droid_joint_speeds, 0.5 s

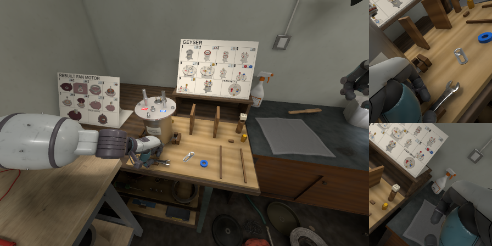R joints 148 80 -97 119 -94 73 -150, 637 -386 371, 1 0 -100, 98 19 1, 11, tips 24 36 133, 26 81 135, 9 55 92. L joints 121 71 -117 133 34 -47 66, 583 224 35, 5 -2 -100, -93 35 -6, 9, tips 24 -37 133, 26 -80 136, 9 -54 93. Torso joints 413. Base. Head 11 40. Camera 228 16 575, 76 14 -64, 19 -98 0

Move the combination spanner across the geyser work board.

[0.00, 0.00, 0.00, 0.00, 0.00, 0.00, 0.00, 0.90, 0.000, 0.000, 0.000, 0.000, 0.000, 0.000, 0.000, 0.000, 0.000, -0.05, -0.01, 0.00, -0.02, -0.05, 0.02, 0.03, 0.92, 0.000, 0.000, 0.000, 0.000, 0.000, 0.000, 0.000, 0.000, 0.000, 0.000, 0.000, 0.000, 0.000, 0.00, 0.00]
